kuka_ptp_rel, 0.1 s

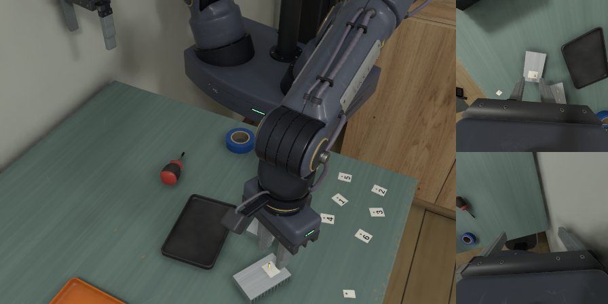R joints 109 -38 93 97 19 76 -18, 420 -201 193, 0 0 -100, 0 -100 0, 110. L joints 13 36 2 74 -22 66 -18, 548 352 71, 2 -1 -100, -25 -97 1, 30. Torso joints 424. Camera 901 546 656, -57 -45 -69, -63 78 0

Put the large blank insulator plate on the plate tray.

L: PTP_REL {A1 0.32, A2 0.22, A3 0.14, A4 0.30, A5 -0.13, A6 -0.79, A7 -0.72}
